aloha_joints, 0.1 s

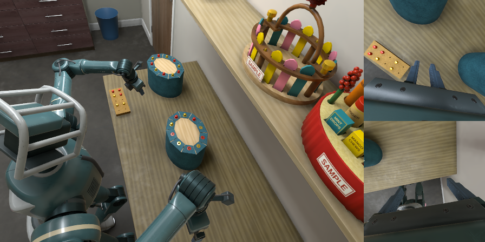R joints -14 140 38 92 -41 100 -151, 385 -288 413, 0 0 -100, 0 -100 0, 110. L joints 123 88 -110 117 -100 90 -124, 406 443 193, 29 16 -94, 48 -88 0, 26. Torso joints 345. Base. Camera 263 -437 1080, 26 56 -79, 94 -33 7
[2.149, 1.534, -1.925, 2.044, -1.738, 1.574, -2.156, 0.24, -0.241, 2.437, 0.658, 1.598, -0.711, 1.747, -2.628, 1.00, 0.345, 0.000, 0.000, 0.000]

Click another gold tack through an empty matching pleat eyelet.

[2.159, 1.698, -1.959, 2.088, -1.817, 1.579, -2.197, 0.24, -0.241, 2.437, 0.658, 1.599, -0.712, 1.746, -2.627, 1.00, 0.345, 0.000, 0.000, 0.000]
